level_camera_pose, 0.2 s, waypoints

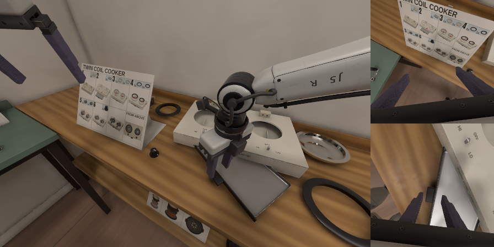R 102 363 250, 2 100 7, 85 -6 52, 50. L -337 112 338, -9 93 36, 99 4 13, 128. Base. Head 13 37. Camera 427, 0 61 80, 100 0 0
R525591312502600507585494552050 L416528334491593536599504513128 B500500500 E500500

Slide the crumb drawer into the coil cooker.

R525591312502600507586494550050
